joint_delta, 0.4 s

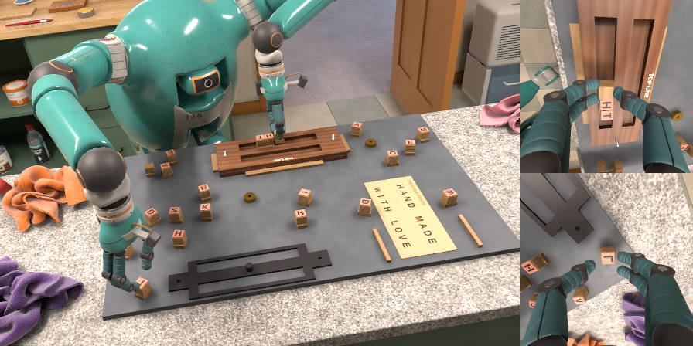R joints 127 69 -120 48 126 -82 63, 625 -458 927, -1 1 -100, 41 -91 -1, 30, tips 0 -24 145, 12 23 147, -12 23 147. L joints 137 52 -96 116 -77 70 56, 435 33 926, 12 -4 -99, 84 -54 12, 17, tips 0 17 145, 12 -17 147, -12 -17 146. Torso joints 391. Base. Camera 1300 -627 1605, -66 45 -60, 61 79 -9

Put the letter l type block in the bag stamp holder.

R485493505487502505493499t500501500i500500500 L494494496500500503498485t500491497i500508498m500506498 B500500500
